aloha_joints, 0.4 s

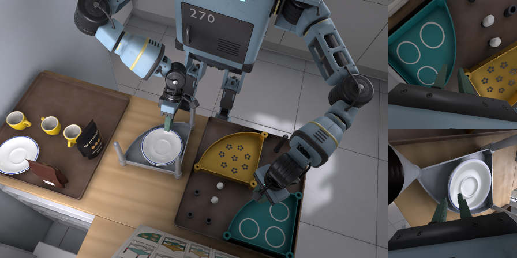R joints 101 16 -120 111 56 -65 14, 417 -39 933, 42 4 -91, 90 8 42, 25. L joints 82 47 -85 75 83 -74 -15, 548 345 945, 11 -9 -99, -67 -74 -1, 26. Torso joints 520. Base. Camera 912 201 1931, -46 -13 -88, -37 93 5
[1.425, 0.827, -1.476, 1.305, 1.450, -1.289, -0.256, 0.23, 1.771, 0.274, -2.098, 1.943, 0.973, -1.130, 0.240, 0.23, 0.520, 0.000, 0.000, 0.000]

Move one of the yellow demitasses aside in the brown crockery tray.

[1.426, 0.826, -1.477, 1.305, 1.450, -1.289, -0.255, 0.23, 1.880, 0.446, -2.065, 2.029, 1.112, -1.121, 0.220, 0.69, 0.520, 0.000, 0.000, 0.000]
